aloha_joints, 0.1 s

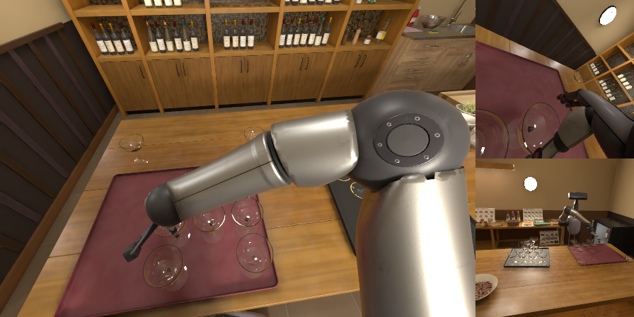R joints 136 -4 68 114 -97 -35 78, 315 224 1059, 0 0 -100, 61 79 0, 81, tips 13 -19 99, 17 96 101, 3 97 101, -11 98 97. Torso joints 826. Base. Camera 130 10 1499, 68 9 -72, 13 -99 0
[2.366, -0.077, 1.188, 1.995, -1.688, -0.616, 1.364, 1.00, 0.013, -0.019, 0.099, 0.017, 0.096, 0.101, 0.003, 0.097, 0.101, -0.011, 0.098, 0.097, 0.826, 0.000, 0.000, 0.000]

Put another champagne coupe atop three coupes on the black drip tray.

[2.339, -0.110, 1.148, 2.002, -1.790, -0.596, 1.456, 1.00, 0.013, -0.019, 0.099, 0.018, 0.099, 0.099, 0.003, 0.098, 0.100, -0.011, 0.098, 0.097, 0.826, 0.000, 0.000, 0.000]
